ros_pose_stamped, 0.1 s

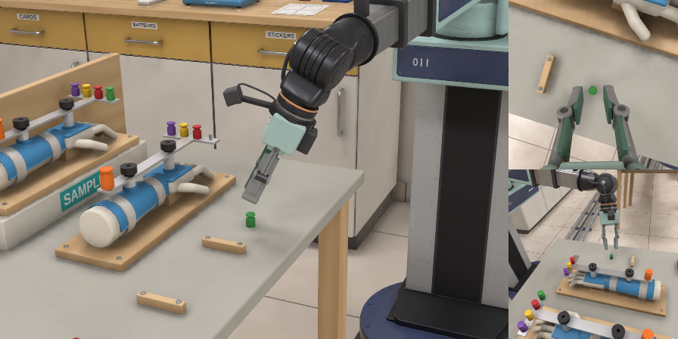R 693 -190 52, 15 -42 -89, -94 -34 1, 27. Camera 1678 292 516, -84 -41 -37, -43 90 -2
pose: {position: {x: 0.6932, y: -0.1903, z: 0.0518}, orientation: {x: 0.796, y: -0.560, z: 0.187, w: 0.135}}
gripper: {position: 0.0275}

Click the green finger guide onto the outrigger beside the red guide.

pose: {position: {x: 0.6939, y: -0.1901, z: 0.0468}, orientation: {x: 0.796, y: -0.560, z: 0.186, w: 0.133}}
